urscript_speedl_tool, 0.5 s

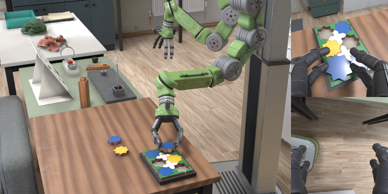R 74 723 2240, -20 98 5, -41 -13 90, 126, tips 18 -74 147, 18 74 147, -18 74 147, -18 -74 147. L 57 787 1330, -2 68 -74, -100 0 3, 38, tips 18 27 147, 18 -27 146, -18 -29 147, -18 29 147. Base. Camera 852, -1 41 91, 100 3 0

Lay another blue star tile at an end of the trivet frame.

speedl(in_tool([0.000, 0.000, 0.000, 0.00, 0.00, 0.00]), a=5) # right
rq_move(0) # right
set_thumb([0.000, 0.000, 0.000]) # right
set_index([0.000, 0.000, 0.000]) # right
set_middle([0.000, 0.000, 0.000]) # right
set_ring([0.000, 0.000, 0.000]) # right
speedl(in_tool([-0.011, 0.000, 0.008, 0.00, 0.00, 0.00]), a=5) # left
rq_move(168) # left
set_thumb([0.000, 0.004, 0.000]) # left
set_index([0.000, -0.005, 0.000]) # left
set_middle([0.000, -0.004, 0.000]) # left
set_ring([0.000, 0.004, 0.000]) # left
set_base([0.000, 0.000, 0.000])
